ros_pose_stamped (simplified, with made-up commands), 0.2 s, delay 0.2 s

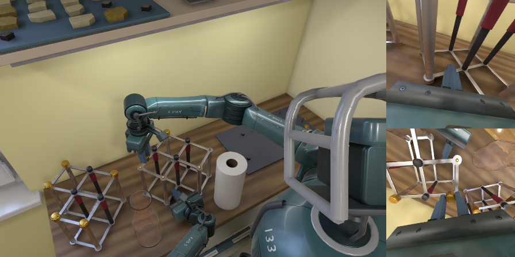R 574 -111 219, 0 0 -100, -27 96 0, 23. L 494 -144 26, 88 -39 -29, -40 -92 0, 0. Base. Camera 123 308 906, 38 -62 -69, -85 -52 -1
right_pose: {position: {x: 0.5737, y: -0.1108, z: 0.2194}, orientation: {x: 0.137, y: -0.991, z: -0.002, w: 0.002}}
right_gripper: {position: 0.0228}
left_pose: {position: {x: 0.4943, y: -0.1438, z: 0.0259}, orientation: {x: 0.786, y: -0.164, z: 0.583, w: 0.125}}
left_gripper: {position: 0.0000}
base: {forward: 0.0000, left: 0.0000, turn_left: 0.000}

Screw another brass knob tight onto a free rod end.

right_pose: {position: {x: 0.5879, y: -0.0935, z: 0.2104}, orientation: {x: 0.163, y: -0.987, z: -0.002, w: 0.000}}
right_gripper: {position: 0.0139}
left_pose: {position: {x: 0.4936, y: -0.1416, z: 0.0171}, orientation: {x: 0.794, y: -0.165, z: 0.573, w: 0.121}}
